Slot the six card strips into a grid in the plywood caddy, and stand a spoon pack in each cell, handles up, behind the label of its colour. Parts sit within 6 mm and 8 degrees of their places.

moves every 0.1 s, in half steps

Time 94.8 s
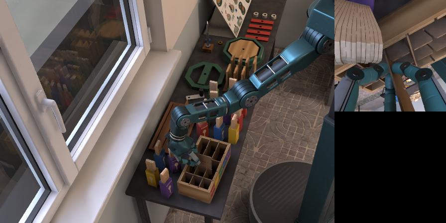C547 R492854504544589489589458516007t500489653i510506653m489506653e544795537

Rt500505500i499499500m505497500
Rt500500499m505497499
R500500500t500501499i497498498
Rt500506497i490494495m505497496
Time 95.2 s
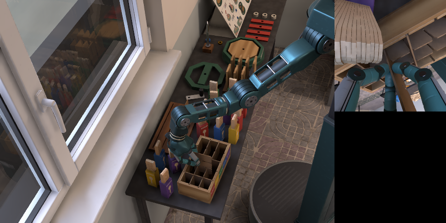C547 R492854504544589489589458516004t500490652i511506654m492504653e544795537

Rt500510496i486492492m511494493
Rt500512494i483490490m514492491
hold
R500498500
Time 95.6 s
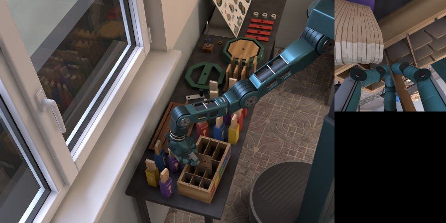C547 R492854504544589489589458516000t500493652i509505653m494504652e544795537

R500488500
R500476500m512493492
R500464500
R500458500
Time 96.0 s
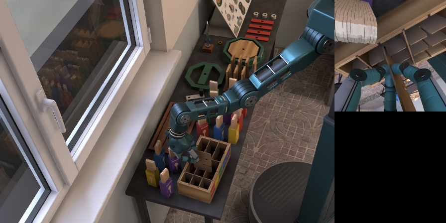C547 R492848504544589489590458516000t500493652i509505653m494504652e544795537

R502456500508500504500
R502460498517502513500
R504468496527506522500
R504476496534506528500
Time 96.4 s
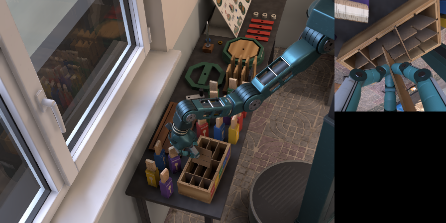C547 R492841504533595501594467508000t500493652i509505653m494504652e547797533

R506482496538506536500
R506484496538504542500
R508488494537502546500
R510490493533500546500
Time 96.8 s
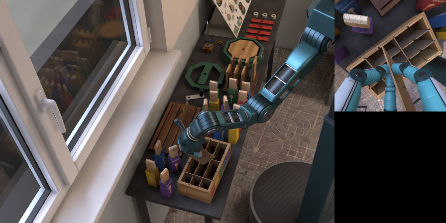C547 R492838504503597525600497501000t500493652i509505653m494504652e557805525

R514494493529500548500
R516496495525498548500
R518500493525494552500
R518502493525490558500
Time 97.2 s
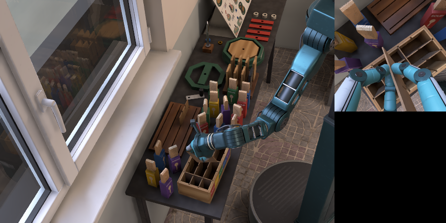C547 R495836503468585541595532506000t500493652i509505653m494504652e571816523

R523506491524486564500
R522506493522484565500
R522510493518482561500
R520514493515482553500
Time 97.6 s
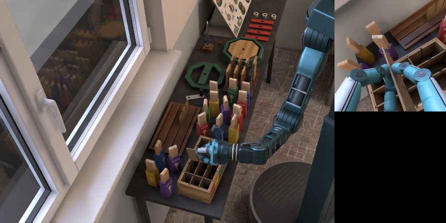C547 R498837501431557546570568522000t500493652i509505653m494504652e588829529

R514522495510488537500
R508526496505492520500
R504518496
hold
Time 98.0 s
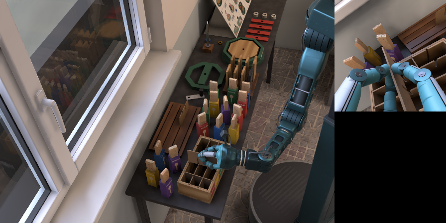C547 R500840500422545543559576528000t500493652i509505653m494504652e594832534

Rm512494493
hold
Rm512494493
R498504502502502500500m512494493
R496508504m512494493
R498512504502502500500m512494493
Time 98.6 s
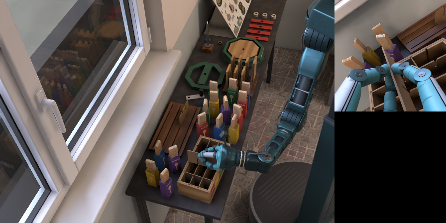C547 R499841501423545545560575528000t500493652i509505653m493504652e593832534

R498512504500502500500m512494493
R500508502m512494493
R500504500m512495493
Ri483491490m512495493
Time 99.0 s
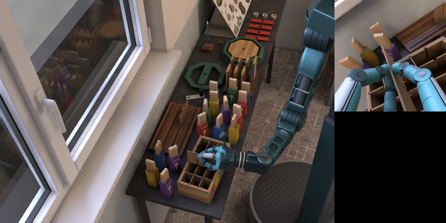C547 R499843501423545545560575527000t500493652i509505653m493504652e593832533

Rm513495493
Rm513495493
Rm513495493
Rm513495493
Rm513495493
R502502498502500502500m513495493
R502506498m513495493
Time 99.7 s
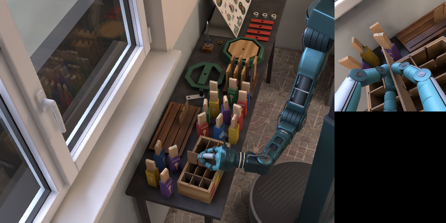C547 R499843501423544546560575528000t500493652i509505653m494504652e593832533

R500510500m513495493
R500510500m513495492
R500510500m513495492
R500510500m513495492
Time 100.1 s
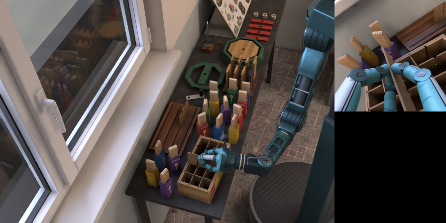C547 R499845501423544546559576528000t500493652i509505653m494504652e593832533

R500508500
hold
hold
hold
R500508500t500508496i487492492m510494494
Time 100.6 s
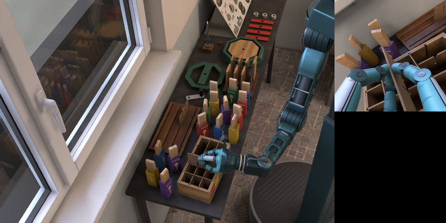C547 R499846501423544546559576528000t500493652i509505653m494504652e593832533

R500516500t500506497i489493494m508496495
R500526500t500505498i490494495m506496496
R500532500500502500500t500504498i491495496m505497497
R500526500i492495496m505497497
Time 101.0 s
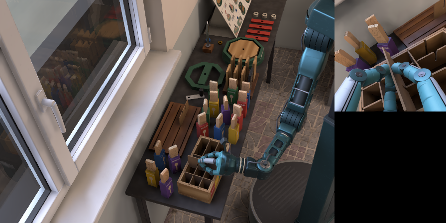C547 R499851501423544546559576528001t500492652i510506654m493504652e593832533

R500516500498500498500t500504498m504498497
R500512502493500488500i492496496m504498498
R500512502487500475500t500503498i493496496
R498512502484500465500
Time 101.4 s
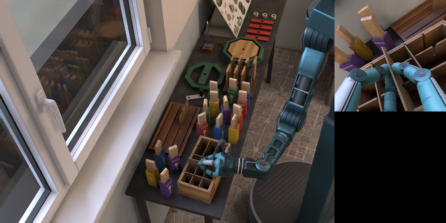C547 R499854501427552544566571524002t500492652i510506654m493504652e592832533

R496510502480500459500t500503499m504498498
R496506502479500453500m503498498
R496504502477500451500i493496497
R496502502477500451500
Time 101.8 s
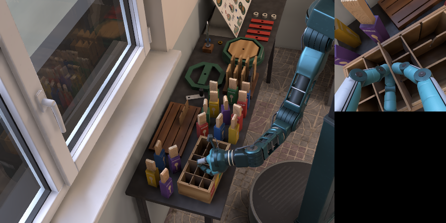C547 R499857501448578535585550515002t500492652i510506654m493504652e587830533

R494502502477500451500t500502499
R494502502477500453500
R496504502479500457500
R496508502480500461500
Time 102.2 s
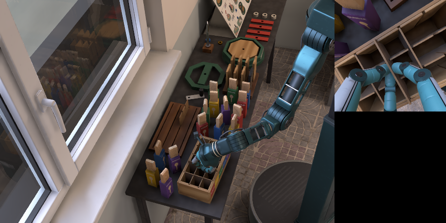C547 R499858501477595521597521509002t500492652i510506654m493504652e577825532

R496508502484500467500
R498506500489500479500
hold
hold
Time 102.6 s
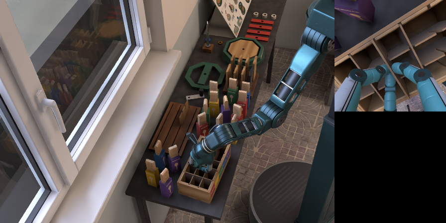C547 R498859501493599513599506508002t500492652i510506654m493504652e572822532

R502500500
Rt500500499i496497497m501500499
Rt500497500i499500498m497502500
Rt500494500i502501498m495503500
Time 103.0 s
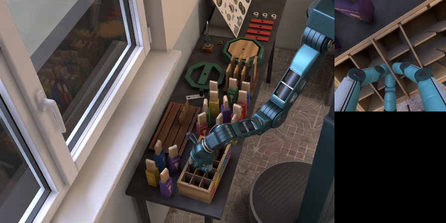C547 R498859501493599513599506508004t500490652i511506653m493504651e572822532

Rm494503501
Rt500495501m493504502
R500498500t500495501m493504503
R500494500m492504503
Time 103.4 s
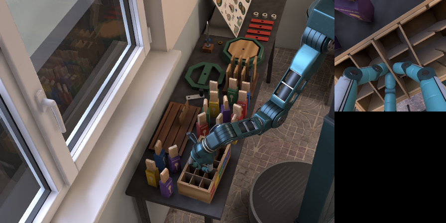C547 R499858501493599513599506508009t500487652i512507652m491505651e572822532

R500488500t500495501m492505503
R500484498m493504503
R500484498t500499501
R500488500t500502500m498501501
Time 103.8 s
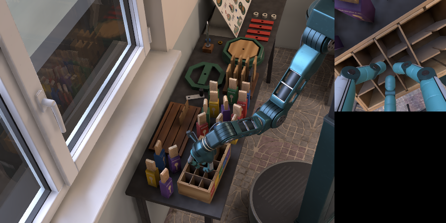C547 R499856501493599513599506508017t500483653i512507652m484509654e571821532

Rt500503500m503498499
hold
Rm503498499
R500496500t500497500i503502501m499501500
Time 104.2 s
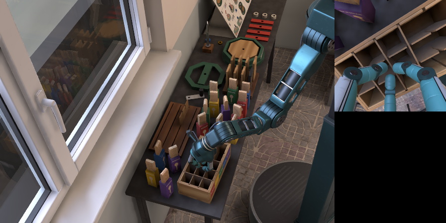C547 R499855501493599513599506508013t500485653i512507652m487508653e571821532

R498476504500504500500t500493500i506504501m495503500
R493458514498510500500i506503500
R481460549496520498500
R467474584496530498500
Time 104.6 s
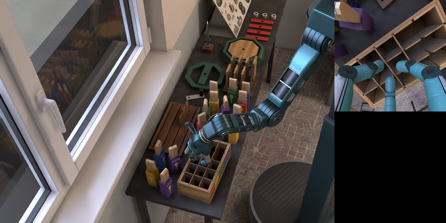C547 R496848508495599512600506498025t500479653i518510652m482510653e568820532

R455488608494540500500
R453496615492546500500
R455500617492552502500
R457500618492556502500
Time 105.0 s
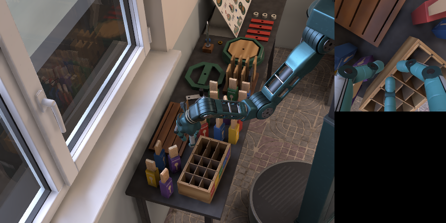C547 R487848531498600507593505464026t500479653i519511652m482511653e562818541

R465500618494558504500
R473498621494560506500
R485500621494560506500
R497500622494558506500
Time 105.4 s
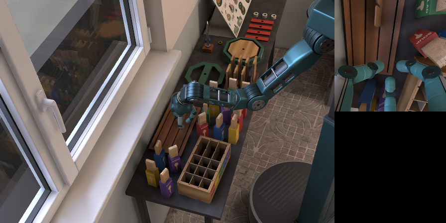C547 R482848556497600503569504428026t500479653i519511652m482511653e556816552

R507500621496556508500
R513500621498556508500
R515500623498552506500
R515504619500546506500
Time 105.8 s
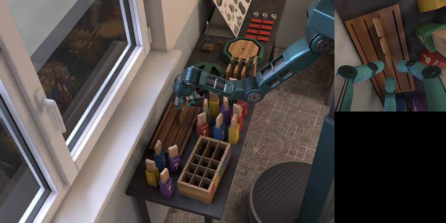C547 R484848582492600502537504407026t500479653i519511652m482511653e556817563

R514516607500540506500
R513532587500532506500
R507542551500520504500
R503544518502510502500
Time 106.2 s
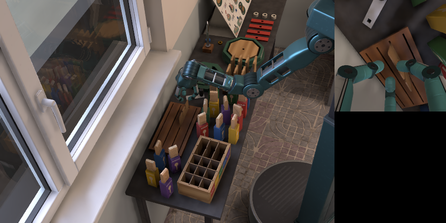C547 R486853597489599503518505402026t500479653i519511652m482511653e557818571

R500528500502504500500
hold
hold
R500500500
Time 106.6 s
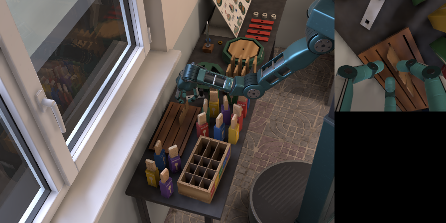C547 R486857597489599504516506402026t500479653i519511652m482511653e558819570

R500502500t500503500i498499500m503498500
R500510500t500506500i496498500m505497500
R500518500500500498500m505497500
R500526502t500506500i496498500m505497500
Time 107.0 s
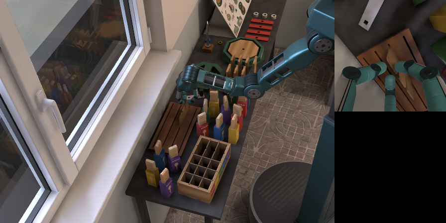C547 R486859597490599504516505402016t500484653i515509652m486508653e558819570

R500528502t500505500i496498500m505497500
R500524500t500505500i496498500m506497499
R500514500t500506500i496497500m506497499
R500506500t500506500i496497500m505497500
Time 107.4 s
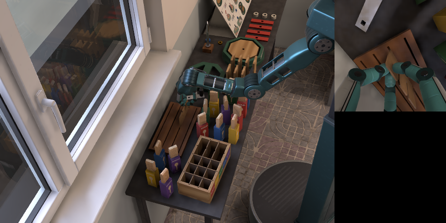C547 R486863597490599504517505402004t500491653i511507653m492505653e559819570

Rt500505500i499500500m505497500
Rt500504498i495497497m505497497
Rt500507495i489494494m509495493
Rt500511493i485492491m513492490
